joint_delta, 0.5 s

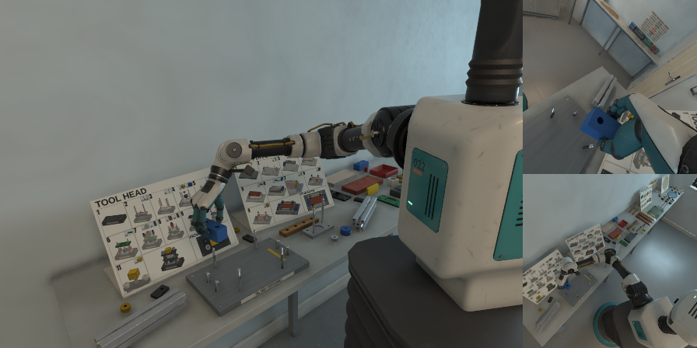R joints -1 72 100 94 -61 -38, 421 -455 184, 0 1 -100, 74 67 1, 35, tips 15 22 124, 24 71 125, 7 71 125, -10 43 56, -22 41 51. Torso joints 462. Base. Camera 369 426 664, -11 -93 -35, -99 13 -4

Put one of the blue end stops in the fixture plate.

R491403534359505588486t502523494i499489497m499488496r500500500l500500500 B500500500
